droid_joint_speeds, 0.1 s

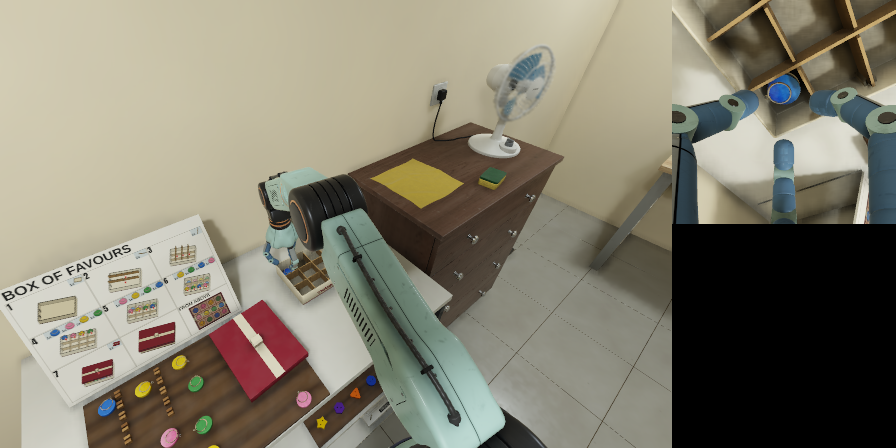R joints 10 63 56 1 57 -131, 652 -113 68, 0 0 -100, -51 86 0, 45, tips 0 -30 147, 26 15 146, -26 15 146. Torso joints 318. Base. Camera 36 159 779, 61 -46 -65, -60 -80 0

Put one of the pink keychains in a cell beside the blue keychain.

[-0.17, -0.26, 0.56, -0.01, -0.30, 0.74, 0.69, 0.000, 0.000, 0.000, 0.000, 0.000, 0.000, 0.000, 0.000, 0.000, 0.000, 0.000, 0.000, 0.00]
